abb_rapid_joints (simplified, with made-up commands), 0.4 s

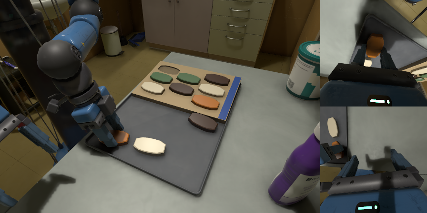R joints 0 2 112 15 -90 151, 520 -157 110, 38 26 -89, 54 -84 -1, 94. L joints -34 10 89 -16 -94 71, 477 23 25, 23 18 -96, -63 78 0, 43. Torso joints 787. Base. Camera 824 -90 417, -59 46 -67, 65 75 -6
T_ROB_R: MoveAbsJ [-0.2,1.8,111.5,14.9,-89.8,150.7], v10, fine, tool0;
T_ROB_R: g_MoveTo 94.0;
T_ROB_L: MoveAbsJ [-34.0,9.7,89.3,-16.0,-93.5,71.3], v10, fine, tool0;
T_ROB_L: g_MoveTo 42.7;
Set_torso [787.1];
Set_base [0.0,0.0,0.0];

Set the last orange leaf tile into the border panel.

T_ROB_R: MoveAbsJ [-0.2,1.8,111.6,14.9,-89.8,150.7], v10, fine, tool0;
T_ROB_L: MoveAbsJ [-33.3,9.0,95.4,-16.2,-98.5,68.9], v80, fine, tool0;
T_ROB_L: g_MoveTo 31.7;
Set_base [0.2,0.0,0.0];
